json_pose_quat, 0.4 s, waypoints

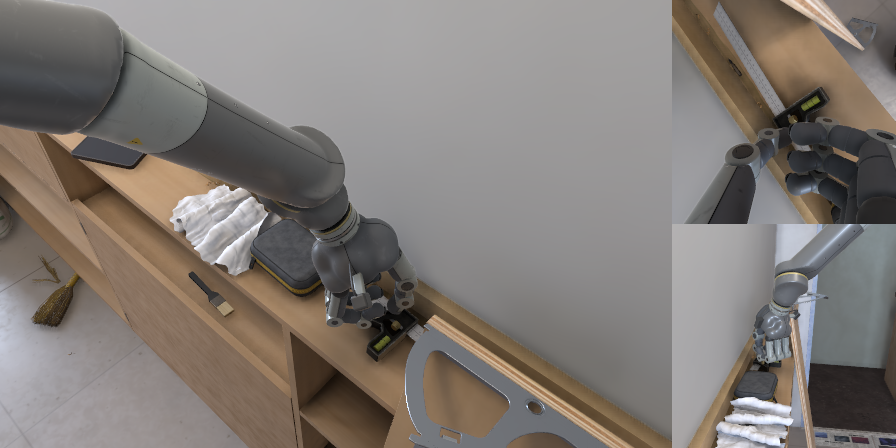R 131 674 50, 28 35 -89, -54 -71 -45, 0, tips 0 0 176, 30 14 132, 0 15 132, -30 14 132. Camera 433 315 683, -54 45 -71, 64 77 0
{"arm": {"position": [0.131, 0.674, 0.050], "rotation": [0.217, -0.923, 0.309, -0.078], "gripper": 0.000, "thumb": [0.000, 0.000, 0.176], "index": [0.030, 0.014, 0.132], "middle": [0.000, 0.015, 0.132], "ring": [-0.030, 0.014, 0.132]}}

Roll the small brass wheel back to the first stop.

{"arm": {"position": [0.136, 0.667, 0.045], "rotation": [0.226, -0.920, 0.306, -0.088], "thumb": [0.000, 0.001, 0.176], "ring": [-0.030, 0.014, 0.133]}}
